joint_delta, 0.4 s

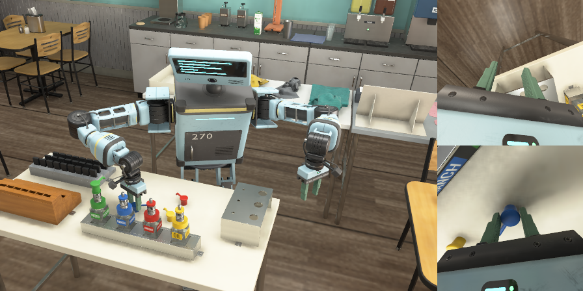R joints 115 77 -105 127 81 -78 100, 373 -355 31, 1 0 -100, -75 -66 -1, 37. L joints 129 37 -95 70 -81 97 -120, 605 290 212, 0 0 -100, 45 -89 0, 48. Torso joints 427. Base. Camera 1702 -206 1049, -86 13 -49, 13 99 3

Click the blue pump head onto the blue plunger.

R506503507503509490499489 L500500500501500500500500 B500500500
